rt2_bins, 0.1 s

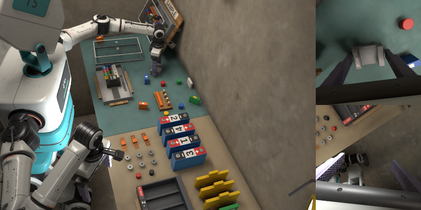R 289 -330 268, 0 0 -100, -42 -91 0, 128. L 532 513 29, 0 0 -100, -30 -96 0, 90. Base. Camera 421 -806 1187, 7 66 -75, 100 -4 6

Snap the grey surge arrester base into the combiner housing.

0 128 128 128 128 128 128 0 128 128 127 128 128 128 123 128 128 128
